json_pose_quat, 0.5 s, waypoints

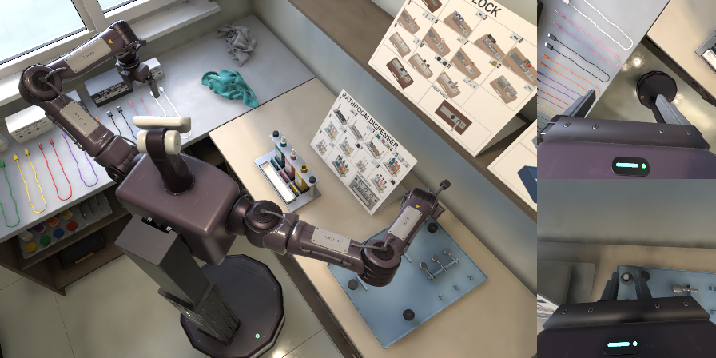R 516 -641 933, 53 -22 -82, -40 -92 0, 27. L 398 442 1180, 0 0 -100, 0 -100 0, 110. Base. Camera -271 -475 2190, 44 28 -86, 44 -89 -6
{"right": {"position": [0.516, -0.641, 0.933], "rotation": [0.059, 0.934, -0.194, 0.294], "gripper": 0.027}, "left": {"position": [0.398, 0.442, 1.180], "rotation": [0.000, 1.000, 0.000, -0.001], "gripper": 0.110}, "base": [0.000, 0.000, 0.000]}

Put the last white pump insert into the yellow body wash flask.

{"right": {"position": [0.516, -0.641, 0.932], "gripper": 0.000}}
